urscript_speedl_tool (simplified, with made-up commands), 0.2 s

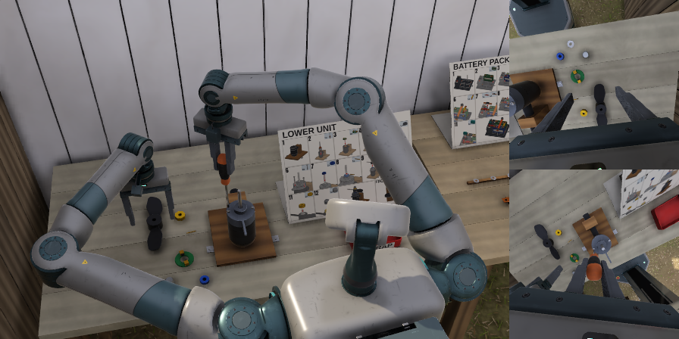R -116 1106 1138, 0 100 0, 89 0 -45, 29. L -327 1259 1100, 0 100 0, -98 0 -18, 99. Camera 2287, -2 70 71, 100 3 0

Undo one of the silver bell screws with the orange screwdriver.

right: speedl(in_tool([0.000, 0.000, 0.000, 0.00, 0.00, 0.00]), a=5)
right: rq_move(255)
left: speedl(in_tool([-0.002, 0.001, 0.002, 0.00, 0.00, 0.00]), a=5)
left: rq_move(59)
